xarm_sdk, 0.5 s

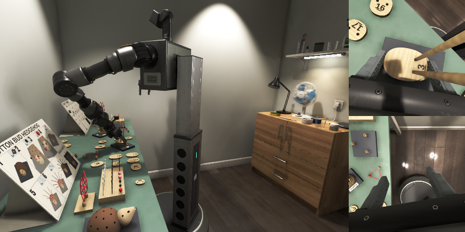R 442 -281 322, 22 -13 -97, -52 -86 0, 72. L 311 171 46, -10 -58 -81, -98 17 0, 79. Base. Camera -543 1042 480, 45 -87 -22, -89 -46 2
right.set_servo_cartesian([442.4, -281.3, 321.5, 179.8, -14.7, -31.2])
right.set_gripper_position(556)
left.set_servo_cartesian([310.6, 170.7, 46.0, -179.9, -36.3, -100.1])
left.set_gripper_position(610)
base.move(0.0, 0.0, 0.0)

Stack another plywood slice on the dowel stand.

right.set_servo_cartesian([442.7, -281.3, 321.6, 179.8, -14.7, -31.1])
left.set_servo_cartesian([310.8, 170.7, 46.0, -180.1, -36.3, -100.0])
left.set_gripper_position(726)
base.move(0.1, 0.0, 0.0)
